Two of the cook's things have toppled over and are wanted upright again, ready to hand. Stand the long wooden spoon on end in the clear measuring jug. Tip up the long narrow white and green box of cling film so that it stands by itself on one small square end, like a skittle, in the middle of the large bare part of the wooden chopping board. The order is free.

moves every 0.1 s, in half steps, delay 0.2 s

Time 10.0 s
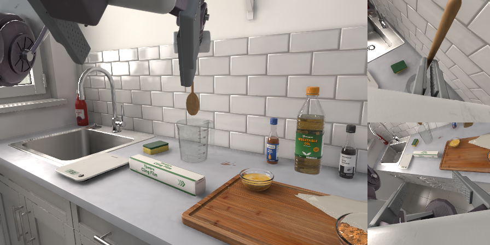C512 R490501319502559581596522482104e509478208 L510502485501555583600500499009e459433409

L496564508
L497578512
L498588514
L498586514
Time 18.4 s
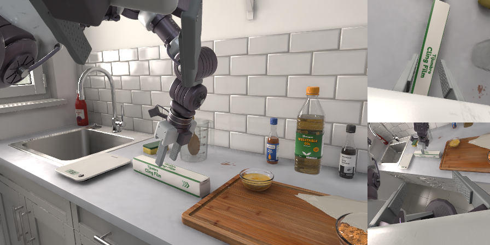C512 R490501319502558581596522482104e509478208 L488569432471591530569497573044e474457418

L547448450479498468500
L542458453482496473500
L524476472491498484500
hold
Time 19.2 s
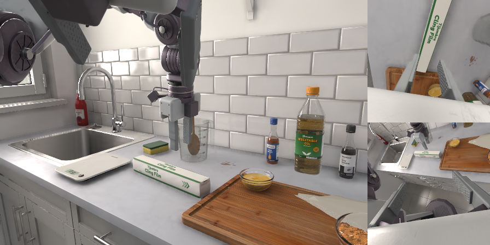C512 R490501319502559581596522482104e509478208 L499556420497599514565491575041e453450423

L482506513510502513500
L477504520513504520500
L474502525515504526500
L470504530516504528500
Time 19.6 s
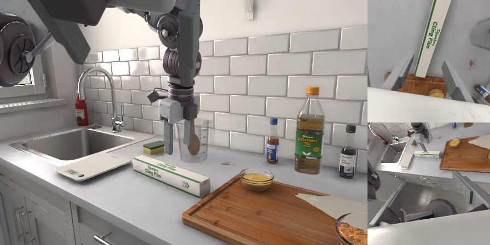C512 R490501319502559581596522482104e509478208 L497558422490598519566492574069e457450422

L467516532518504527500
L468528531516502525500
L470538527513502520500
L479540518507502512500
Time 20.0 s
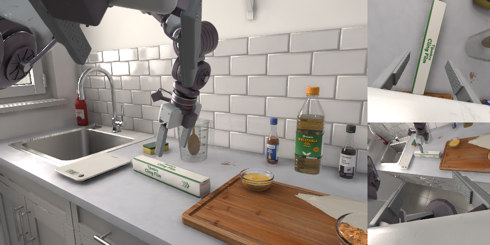C512 R490501318502559581596522482104e509478208 L491561429472591530570498572081e470449416

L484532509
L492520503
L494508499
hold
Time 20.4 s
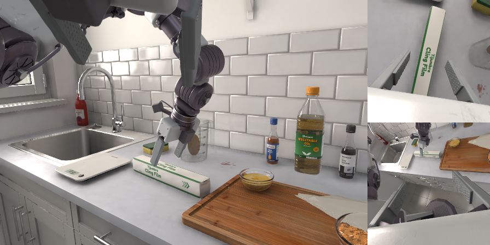C512 R490501319502559581596522482104e509478208 L487569433465587535570500571081e479456414

L499498498
hold
L499500498500500500497
L499510498
L499522498500500500489
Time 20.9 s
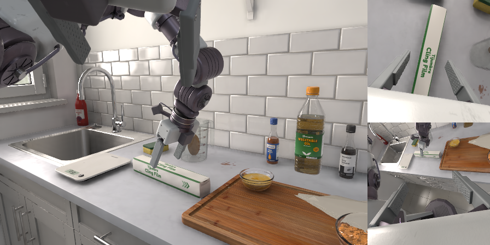C512 R490501319502559581596522482104e509478208 L487570433465587535570500571081e479457414

L499538498
L498548497500500500489
L496540498
L499524498502500499500
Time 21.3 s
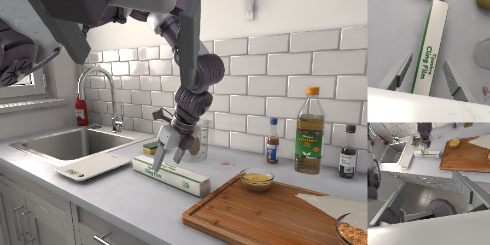C512 R490501319502559581596522482104e509478208 L487574433465587534570500571070e482460414

L498510497
hold
hold
L499498498500500500479
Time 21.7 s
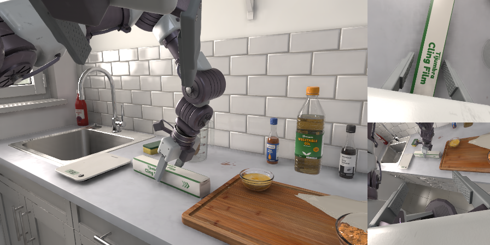C512 R490501319502559581596522482104e509478208 L487581433464587535570500571063e485465414

hold
hold
hold
hold
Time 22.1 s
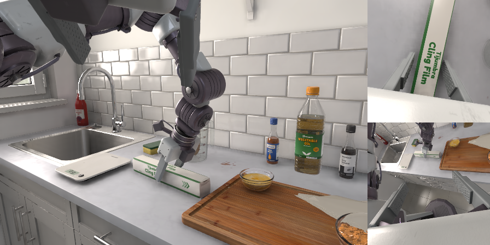C512 R490501319502559581596522482104e509478208 L487581433464587535570500571057e485465414

L497496500
L497496500500500500497
hold
hold
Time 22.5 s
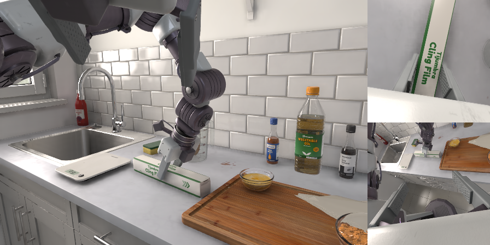C512 R490501319502559581596522482104e509478208 L487581433464587535570500571044e485465414

hold
hold
L498484497
L501466494
L508444487497498492500
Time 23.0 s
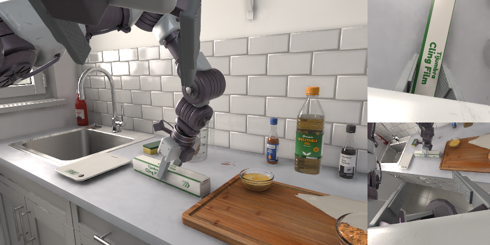C512 R490501319502559581596522482104e509478208 L487581433464587535570500571043e485465414

L516428478492498483500
L521428472486498475500
L525438466483498470500
L531444462480496467500
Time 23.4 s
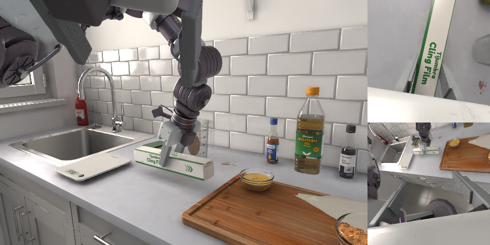C512 R490501319502558581596522482104e509478208 L490569430471591531569497572043e477457415

L538446457479496466500
L544448452479496468500
L546450448479496468500
L548452444479496468500
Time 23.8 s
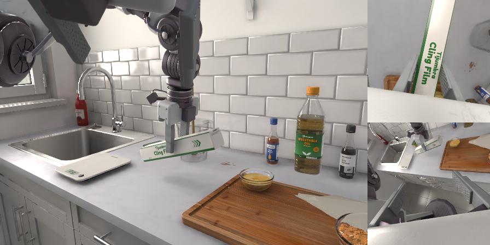C512 R490501319502559581596522482104e509478208 L497557422494598516566492574043e457450422

L550454443479496468500
L553458440477496470500
L556462438477496470500
L558466437477496470500
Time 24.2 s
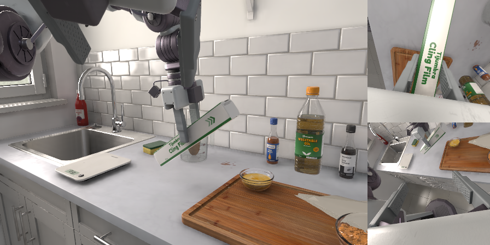C512 R490501319502558581596522482104e509478207 L508548410517599501562489578043e444451425

L558468437476496468500
L558472437476498468500
L558476437474498469500
L558480437476498471500
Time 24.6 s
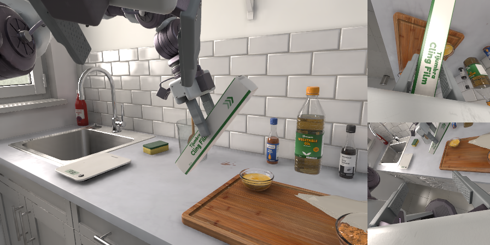C512 R490501319502559581596522482104e509478208 L521541397538591485557489582043e438459429

L554484439476498471500
L551488442476498471500
L548492447474498469500
L541498452473498470500
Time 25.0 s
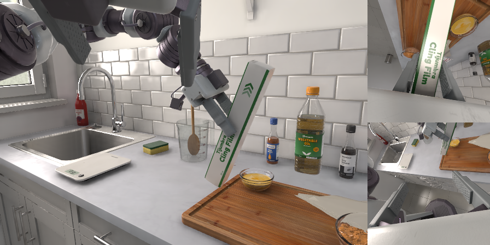C512 R490501319502559581596522482104e509478208 L533538384557577470554493584043e438471433

L536502458475500474500
L530508467480500477500
L525516474484498482500
L514520482490498490500
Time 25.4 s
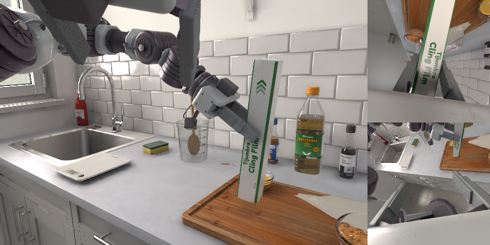C512 R490501319502559581596522482104e509478208 L543538375570557458552498585043e439480435

L504518489496500495500
L499510496
hold
hold
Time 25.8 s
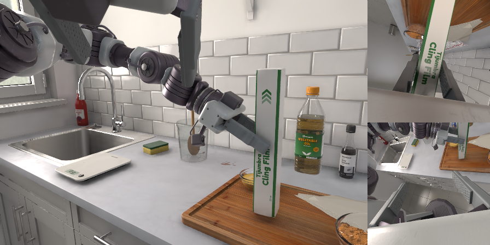C512 R490501319502559581596522482104e509478208 L546542371574550455552500586043e441486435

L496498498
hold
L496502498
L496506498
L496508498
L497506500
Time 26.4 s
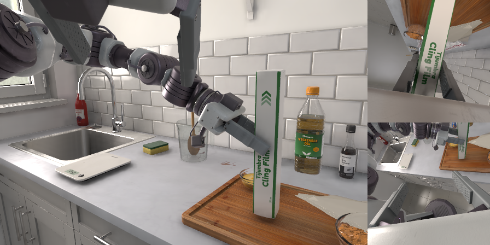C512 R490501319502559581596522482104e509478208 L546543372574550455552500586043e441487435

L497506500
L496506498
L496508498
L498506497
